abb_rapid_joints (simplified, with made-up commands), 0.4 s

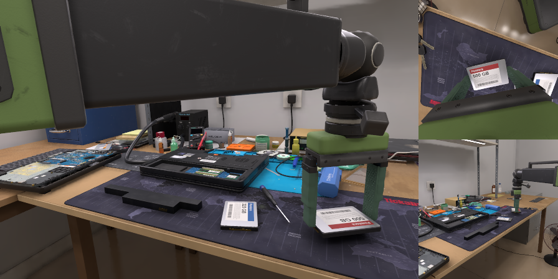R joints 76 253 0 -90 118, 243 -749 42, 0 0 -100, 23 97 0, 99. Torso joints 548. Camera -52 -419 272, 92 -31 -22, -33 -94 -5
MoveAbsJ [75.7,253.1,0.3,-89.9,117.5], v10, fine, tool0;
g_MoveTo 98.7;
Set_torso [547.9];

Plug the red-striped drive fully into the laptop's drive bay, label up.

g_MoveTo 86.3;
Set_torso [589.7];
